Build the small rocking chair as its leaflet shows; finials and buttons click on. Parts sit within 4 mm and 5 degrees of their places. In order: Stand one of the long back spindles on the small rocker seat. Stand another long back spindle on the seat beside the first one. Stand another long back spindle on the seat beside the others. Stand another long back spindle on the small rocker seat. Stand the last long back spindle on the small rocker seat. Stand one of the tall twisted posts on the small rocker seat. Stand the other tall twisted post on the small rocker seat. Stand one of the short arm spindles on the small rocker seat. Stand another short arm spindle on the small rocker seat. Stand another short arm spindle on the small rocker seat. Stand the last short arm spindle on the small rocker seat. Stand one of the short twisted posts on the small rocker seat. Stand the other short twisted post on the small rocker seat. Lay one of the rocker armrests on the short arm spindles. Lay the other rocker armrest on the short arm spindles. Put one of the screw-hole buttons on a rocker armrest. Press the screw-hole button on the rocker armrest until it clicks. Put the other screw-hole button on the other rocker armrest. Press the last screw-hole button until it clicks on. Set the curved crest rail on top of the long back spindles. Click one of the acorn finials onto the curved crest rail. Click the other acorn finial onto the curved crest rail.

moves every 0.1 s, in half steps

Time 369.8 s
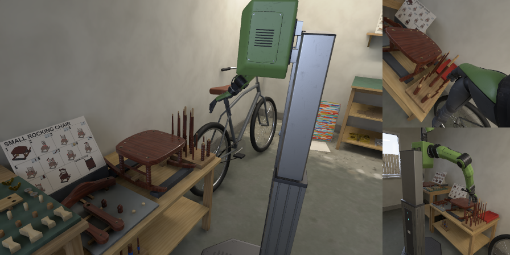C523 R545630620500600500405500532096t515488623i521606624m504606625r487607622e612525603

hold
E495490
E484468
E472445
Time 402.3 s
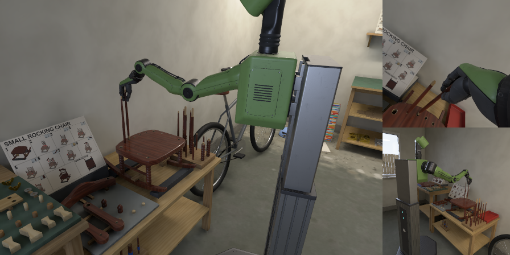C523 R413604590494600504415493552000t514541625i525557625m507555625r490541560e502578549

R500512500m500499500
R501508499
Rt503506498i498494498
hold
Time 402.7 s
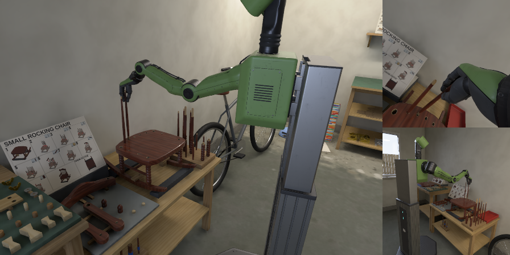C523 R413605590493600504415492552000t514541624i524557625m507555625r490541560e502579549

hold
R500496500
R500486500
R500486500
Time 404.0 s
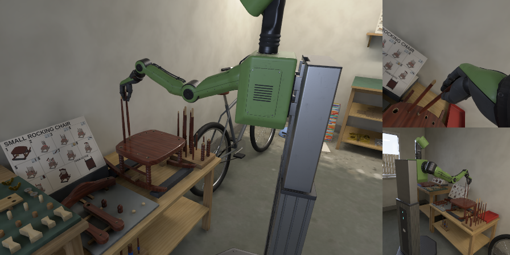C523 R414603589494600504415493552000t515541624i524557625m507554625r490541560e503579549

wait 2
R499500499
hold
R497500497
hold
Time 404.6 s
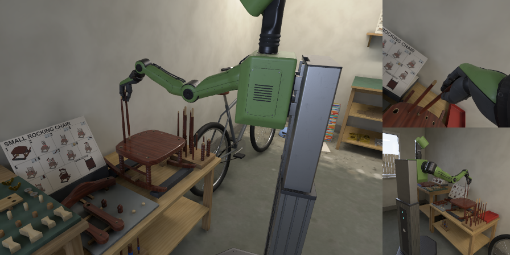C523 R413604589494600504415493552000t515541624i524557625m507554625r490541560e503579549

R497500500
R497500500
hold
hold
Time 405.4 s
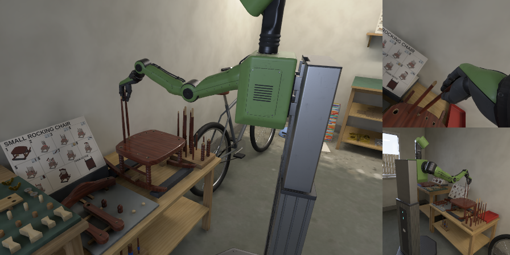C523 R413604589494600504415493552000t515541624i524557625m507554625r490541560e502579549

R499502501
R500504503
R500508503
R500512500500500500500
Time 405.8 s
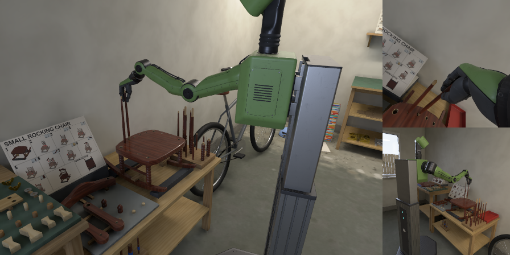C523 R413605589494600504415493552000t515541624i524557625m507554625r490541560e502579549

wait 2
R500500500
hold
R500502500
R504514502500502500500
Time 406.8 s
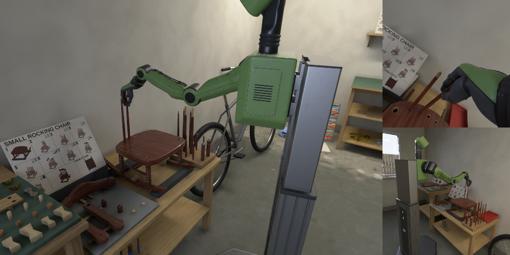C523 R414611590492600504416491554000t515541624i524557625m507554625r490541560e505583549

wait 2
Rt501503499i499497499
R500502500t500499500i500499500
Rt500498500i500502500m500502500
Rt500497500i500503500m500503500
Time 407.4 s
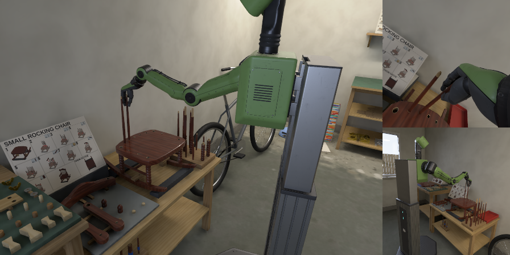C523 R414611590492600504416491554003t514539625i524559626m506555624r490541560e505584549

Rt500497500i500504500m500505500
Rt500491500i500508500m500509501r500500502
Rt501487500i500510500m500511501r500499504
Ri499506500r500499505
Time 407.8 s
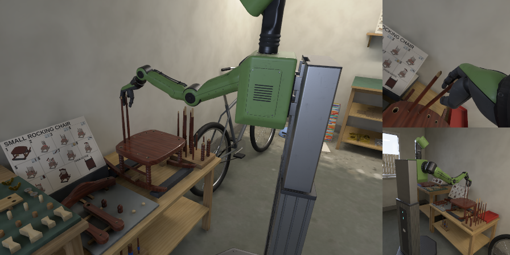C523 R414611590492600504416491554023t515529625i524568626m507566625r490541562e505584549

Rm500505500
Rt500498500r500500502
hold
Rr500500501
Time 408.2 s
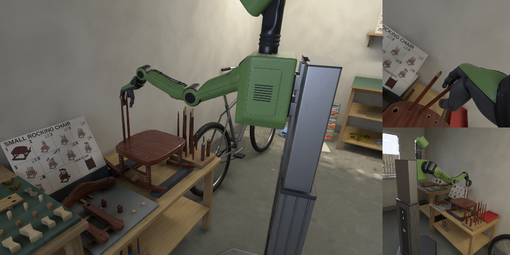C523 R414611590492600504416491554029t515525624i523569626m507569625r490540565e505584549

hold
hold
hold
R500470500
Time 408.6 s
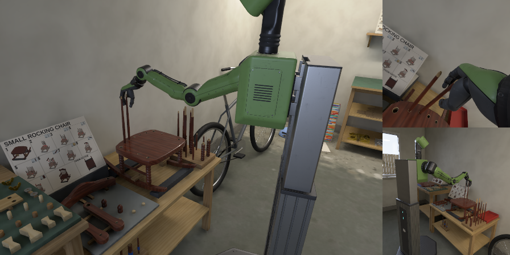C523 R414611590492600504416491554029t515525625i523569626m507569625r490540566e505584549

R500436500
R501412501499502501500
R510410507497504500500
R534428531497514500500
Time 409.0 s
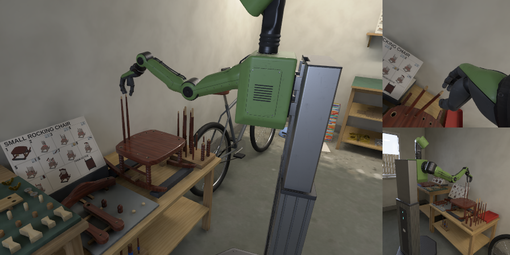C523 R416593591492600503418491556029t515525625i523569626m507569625r490540566e502577551

R559458554497524500500
R575496569494530500500
R580518571496534498500
R578532569496534498500
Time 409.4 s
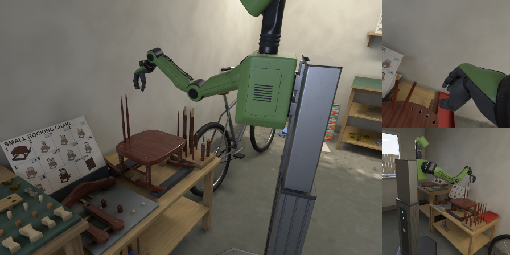C523 R430592603492600502430493571029t515525625i523569626m507569625r490540566e509581558

R577538568499532499500
R578542566500532497500
R578544566500532497500
R578546566500532497500
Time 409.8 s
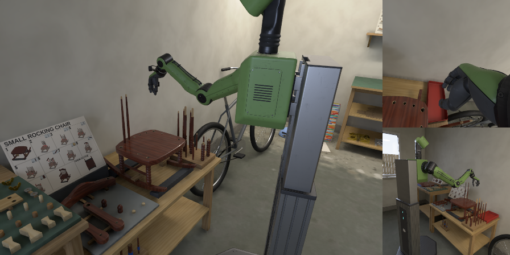C523 R446600618494600502449495586029t515525625i523569626m507569625r490540566e521587566

R578548564500530497500
R577550559502530496500
R577552559503528497500
R577556559503528497500
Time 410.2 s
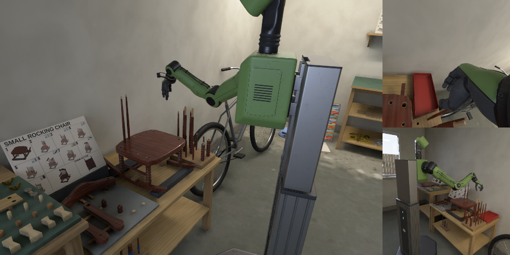C523 R464613632497600505472495596029t515525625i523569626m507569625r490540566e532591572

R574560556503526497500
R568566552503524497500
R562574546503518497500
R547582533501510499500
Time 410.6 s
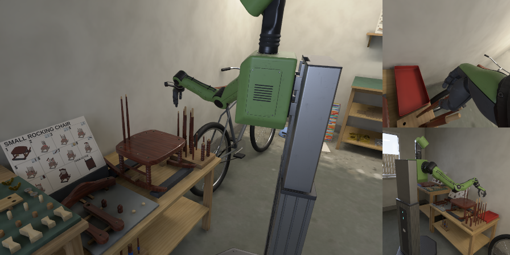C523 R478628643499600506487493599029t515525625i523569626m507569625r490540566e543594575

R532586522
R515584510501496501500
R504576502501490501500
R501568499500490500500
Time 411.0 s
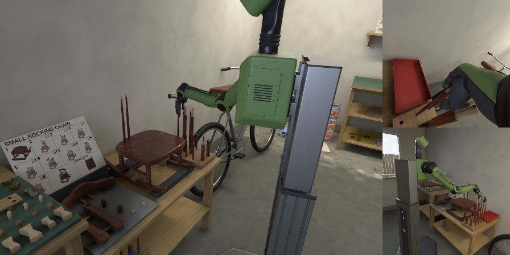C523 R481645645499600507483493598029t515525625i523569626m507569625r490540566e546598573

R500554500500490500500
R500532500
hold
hold
hold
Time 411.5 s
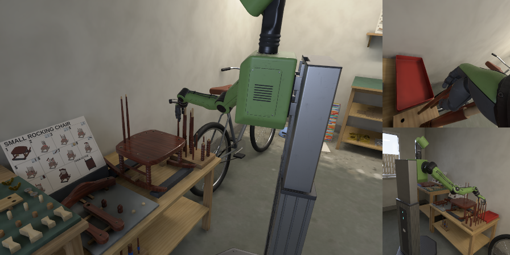C523 R481651645499600507480493598029t515525625i523569626m507569625r490540566e546599572

hold
Rt500505500i500495500m500496500
Rt500506500i500494500m500495500
Ri500494500m500495500
Rt500505500i500494500m500495500
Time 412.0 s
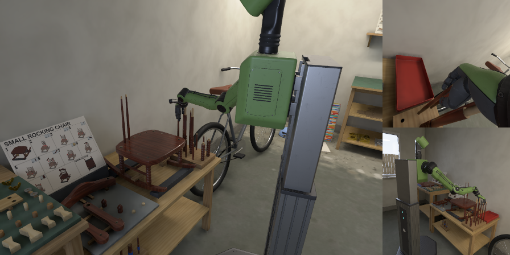C523 R481651645499600507480493598020t515529625i523564626m507565625r490540566e546599572

Rt500505500i500494500m500495500
Ri500494500m500495500
Rt500505500i500493500m500495500
Rt500505500i500493500m500495500
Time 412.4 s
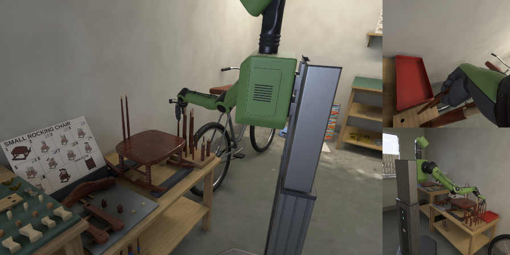C523 R481651645499600507480493598007t515535625i524556626m507558626r490540566e546599572

Rt500505500i500494499m500494500
Rt500499500i500499499m500494500
Rt500505498i499496498m500498498
Rt501508497r500500497
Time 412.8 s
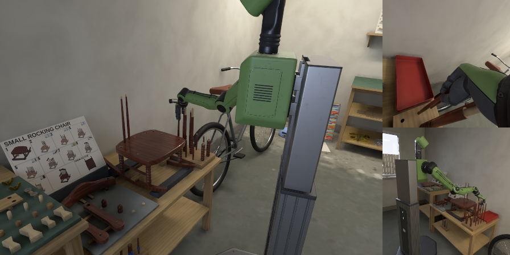C523 R481651645499600507480493598002t515535625i524552625m507554626r490540566e546599572

R500496500t500507498
R499474499500504500500i500498500r500500497
R499448499500508500500m499497499r500501498
R497430497500508500500r500501498
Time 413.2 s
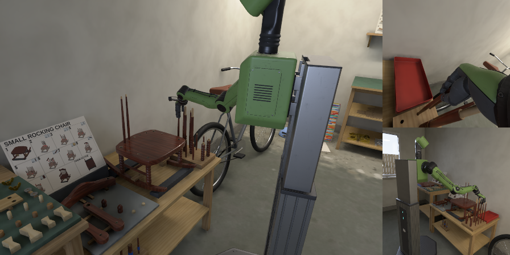C523 R481647645499600507482493598001t515538624i524551626m507556625r490540563e546599573

R492422494500508500500
R481414488500502500500
R468406480500496500500
R458406473499490499500
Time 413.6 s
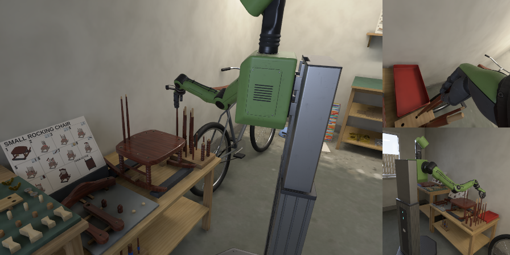C523 R477627643499600507485492599000t515538624i524551626m506556625r490541561e543595575

R452412469499484499500
R445416464501478499500
R442420461501476499500
R438426457500474500500
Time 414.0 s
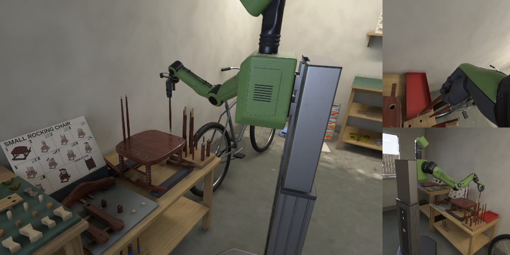C523 R466609636498600507470493595000t515538624i524551626m506556625r490541561e534590574

R434432452500472500500
R431442447500470500500
R426450441499470501500
R424460436499470501500
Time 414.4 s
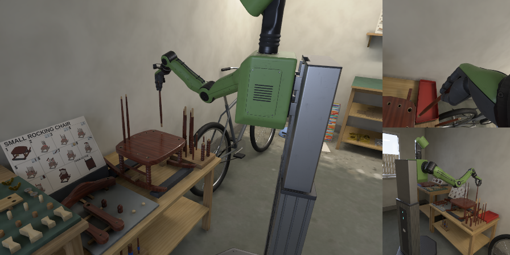C523 R451596625497600507451493587000t515538624i524551626m506556625r490541561e523585570

R423468435499470501500
R420476435499470501500
R417484435499470501500
R416498436500470500500
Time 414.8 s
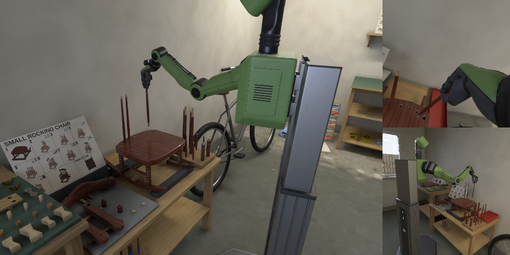C523 R437591612495600505435493575000t515538624i524551626m506556625r490541561e511580562

R420512441500472500500
R434530452500478500500i499498499r500500499
R450542467501484501500t501505499i499497499m500496499
R470542482t501506498m500496498
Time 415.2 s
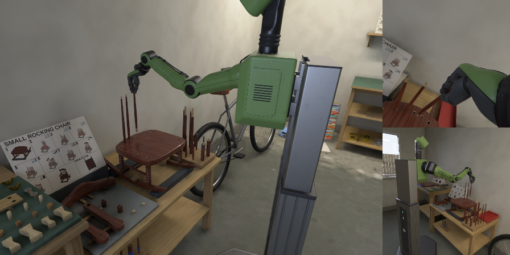C523 R420597601495600504421493561000t515538624i524551626m506556625r490541560e505576555

R485534492499496501500r500500499
R494520497
hold
R500498500501500501500
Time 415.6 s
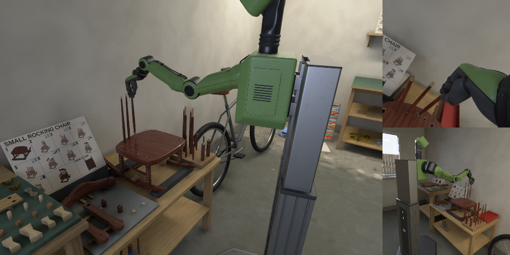C523 R418601600495600504420494560000t515538624i524550626m506555625r490541559e504577554

R500498500
hold
hold
hold
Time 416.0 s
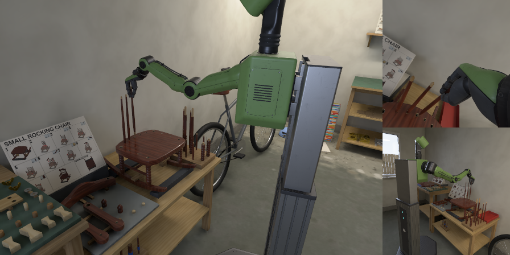C523 R418601600494600504420493560000t515538624i524550626m506555625r490541559e504577554

hold
hold
R499502499
R497502497
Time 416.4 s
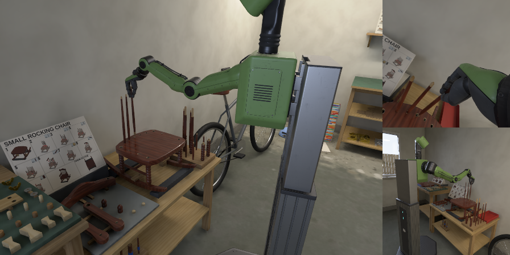C523 R418601600494600504420493560000t515538624i524550626m506555625r490541559e504577554

R496502496500498500500
R497502497
R497504497
hold
